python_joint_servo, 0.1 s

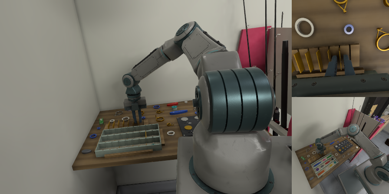R joints -94 -74 -127 80 -64 59 60, 394 -500 30, 0 0 -100, -98 -19 0, 16. Torso joints 537. Base. Camera 141 342 485, 21 -91 -35, -98 -18 -12
arm.servo_j([-1.636, -1.289, -2.212, 1.400, -1.121, 1.029, 1.049])
arm.gripper.move(0.016)
torso.move(0.537)
base.move(0.000, 0.000, 0.000)

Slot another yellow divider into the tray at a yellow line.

arm.gripper.move(0.000)
